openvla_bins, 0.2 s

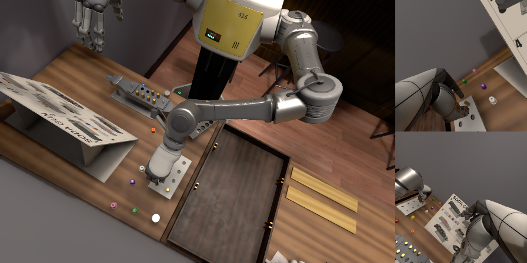R -224 -256 512, -19 41 89, -34 82 -46, 104, tips 9 -10 133, 25 112 135, 7 113 135, -11 113 131. L -132 127 659, -19 41 90, 42 -79 44, 11, tips 15 -32 134, 17 -70 135, 7 -47 80, -11 -43 71. Base. Camera 766, 19 -42 -89

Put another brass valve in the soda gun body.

128 128 128 128 128 128 255 128 128 128 128 128 128 128 128 128 128 128 128 127 147 135 131 123 117 26 128 128 128 128 128 128 128 128 128 128 128 128 128 128 128
